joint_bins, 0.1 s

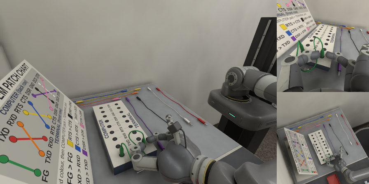R joints -81 84 -85 80 -10 81 152, 654 189 876, 38 -86 -34, -91 -41 2, 15, tips 0 -20 158, 30 121 160, 0 18 160, -30 122 159. Torso joints 569. Base. Camera 766 479 1213, -26 -85 -46, -96 29 1

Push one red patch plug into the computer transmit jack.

125 126 127 130 127 130 126 28 128 128 128 128 128 128 128 127 128 128 128 128 128 128 128 128
